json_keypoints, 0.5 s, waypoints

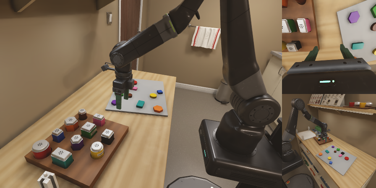R 553 -33 111, 0 0 -100, -9 -100 0, 75. Camera 384 537 497, 13 -86 -50, -98 -20 8
{"arm": {"points": [552.9, -33.2, 231.4, 557.2, 14.4, 111.5, 548.7, -80.3, 111.3]}}

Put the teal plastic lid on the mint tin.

{"arm": {"points": [495.5, -179.1, 184.5, 498.1, -131.1, 64.8, 492.4, -226.0, 64.3]}}
